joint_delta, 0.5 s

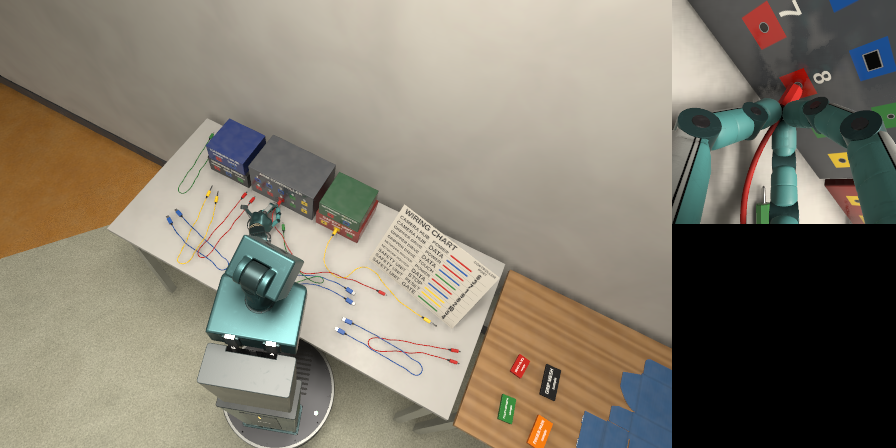R joints -22 9 85 1 -38 79, 616 122 850, 89 -31 -34, -12 -87 47, 4, tips 0 -11 152, 7 4 151, -9 5 152. Torso joints 680. Base. Camera -265 -141 2449, 47 0 -88, 15 -99 8

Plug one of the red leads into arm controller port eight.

R500500512500489500496t500506498i495497499m507497497
